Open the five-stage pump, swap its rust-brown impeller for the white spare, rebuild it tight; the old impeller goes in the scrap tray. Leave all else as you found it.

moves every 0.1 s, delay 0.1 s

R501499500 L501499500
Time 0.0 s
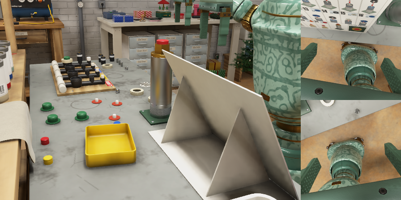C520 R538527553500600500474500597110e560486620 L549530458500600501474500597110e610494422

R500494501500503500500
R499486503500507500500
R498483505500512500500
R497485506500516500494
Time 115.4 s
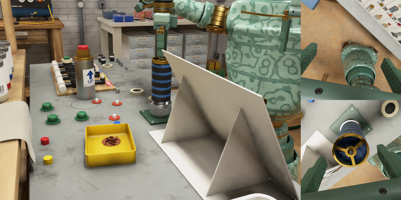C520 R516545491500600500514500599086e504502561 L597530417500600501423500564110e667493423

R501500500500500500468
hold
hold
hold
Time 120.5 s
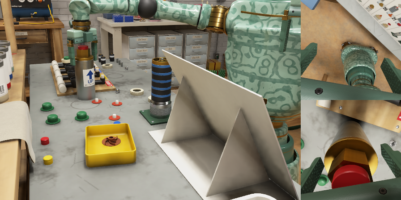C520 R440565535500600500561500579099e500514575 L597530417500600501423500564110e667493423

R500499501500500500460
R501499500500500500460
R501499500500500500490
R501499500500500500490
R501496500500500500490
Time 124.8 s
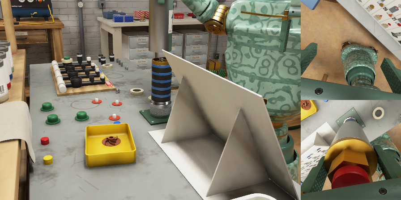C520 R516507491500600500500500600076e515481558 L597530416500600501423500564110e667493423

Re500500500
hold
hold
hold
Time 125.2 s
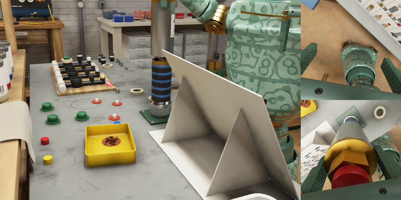C520 R516508491500600500499500600076e515481558 L597530416500600501423500564110e667493423

hold
R501497502
R501497502
hold
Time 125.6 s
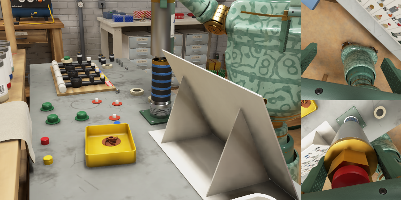C520 R516509491500600500499500600076e515482558 L597530416500600501423500564110e667493423

hold
hold
R502500501
R503505502
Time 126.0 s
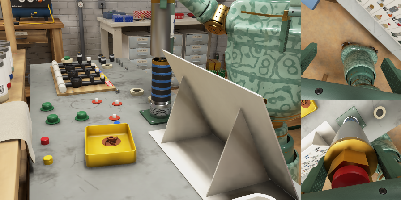C520 R516509491500600500499500600076e514482558 L597530416500600501423500564110e667493423

R502507502
R502505502
R502505501
R502504501
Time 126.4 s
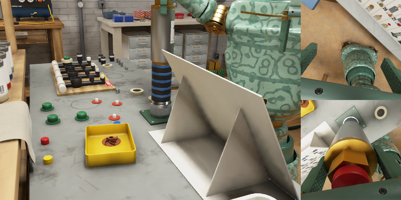C520 R516515491500600500499500600076e512485559 L597530416500600501423500564110e667493423

R501501501
hold
hold
hold
hold
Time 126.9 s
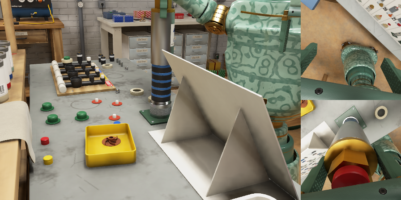C520 R516515491500600500499500600076e512486559 L597530416500600501423500564110e667493423

hold
R502495501
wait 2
R502495501
hold
R502496501
R501503501
R501511501
R501515501
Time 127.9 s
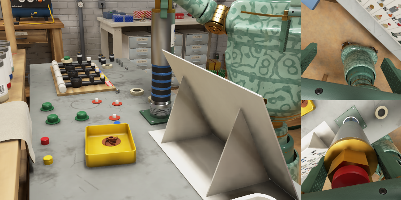C520 R516519491500600500499500600076e510488559 L597530416500600501423500564110e667493423

R501516501
R502517501500496500500
R502518501500492500500
R501520501500489500500
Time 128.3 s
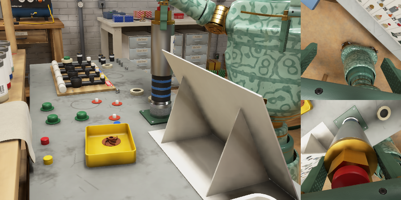C520 R516528491500600500493500600076e507494560 L597530416500600501423500564110e667493423

R501520501500488499500
R502520501500488500500
R502519501500488500500
R501519501500488500500
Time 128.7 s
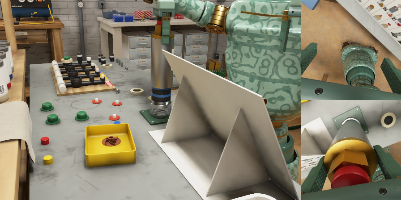C520 R516539491500600500475500597076e505499561 L597530416500600501423500564110e667493423

R501518501500489500500
R501513501500493500500
R502507502500497500500
R502504501500499500500
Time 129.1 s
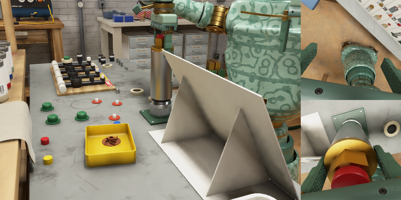C520 R516547491500600500464500593076e503503562 L597530416500600501423500564110e667493423

R502503501
R501500501
hold
hold
R502498501500522500500
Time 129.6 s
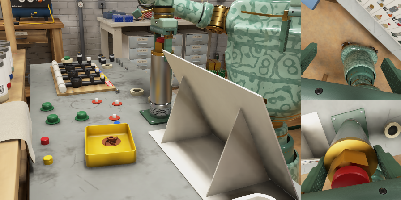C520 R516549491500600500464500593076e503504562 L597530416500600501423500564110e667493423

R502498501500545500500
R502498501500553500500
R502498501500553500500
R502498501499553500500
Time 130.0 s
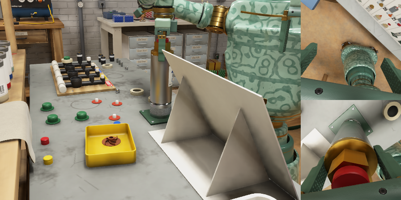C520 R516549491500600500526500596076e503506561 L597530416500600501423500564110e667493423

R501498501499553500500
R501498501499553500500
R501498501499553500500
R501498500499552500500
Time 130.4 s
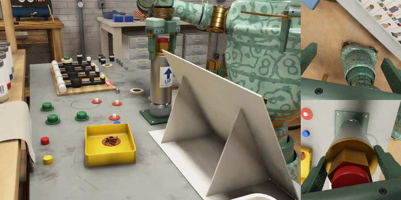C520 R516549491500600501593500538076e502510560 L597530416500600501423500564110e667493423

R501498500499552500500
R501498500499552500500
R501498501499552500500
R501498501500552500500
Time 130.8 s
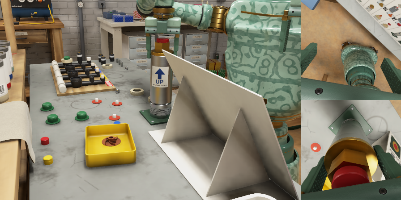C520 R516549491500600500591500460076e502513559 L597530416500600501423500564110e667493423

R501498501500553500500e499513496
R501498501500553500500
R501498501500552500500
R501498501500552500500e499505500
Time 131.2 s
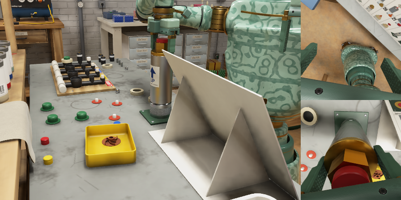C520 R516549491501600500534500406076e501518558 L597530416500600501423500564110e667493423

R501498501500552500500e500500500
R501498501500552500500e500500501
R501498501500552500500e500499501
R501498501500552500500e500497500
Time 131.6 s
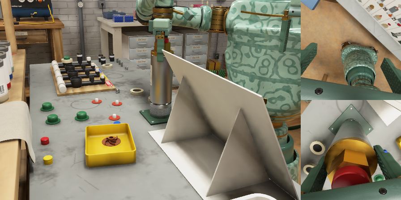C520 R516549491501600500464500407076e501519558 L597530416500600501423500564110e667493423

R501498501500552500500e500499500
R501498501500553500500e500500500
R501498501500553500500
R501497501500552500500
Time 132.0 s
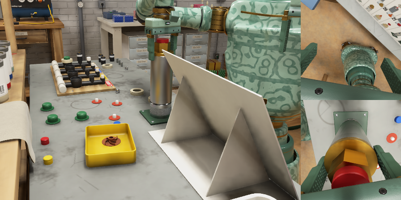C520 R516549491500600500408500462076e501519557 L597530416500600501423500564110e667493423

R501497501500548500500
R501497501500530500500
hold
hold
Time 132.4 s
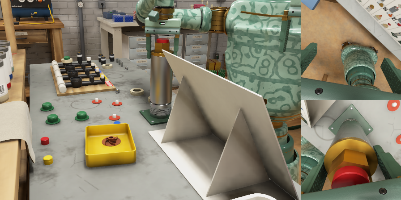C520 R516549491500600500402500517076e501522557 L597530416500600501423500564110e667493423

hold
R501496501500500500500
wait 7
R501499501500500500510
hold
hold
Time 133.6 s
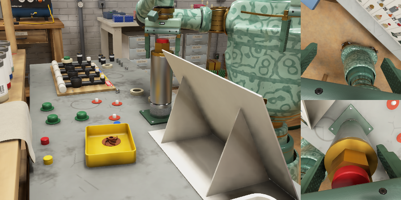C520 R517549491500600500402500517086e501522557 L597530417500600501423500564110e667493423

hold
R500500500500495500500
R501501501500474500500e500490504
R501501501500455500500
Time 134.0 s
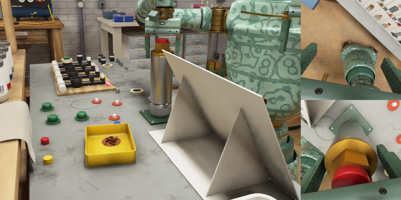C520 R517550491500600500400500490086e501520557 L597530416500600501423500564110e667493423

R500500501500447500500
R500500501500446500500
R501499501500446500500
R501499500500446500500
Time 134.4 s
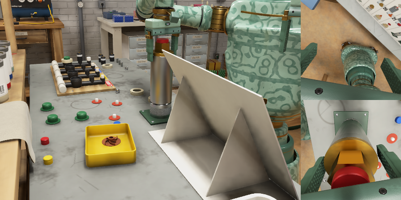C520 R517550491500600500432501427086e501515559 L597530416500600501423500564110e667493423

R501499500500446500500
R500499501500446500500
R500499501499445500500
R501499501499445500500
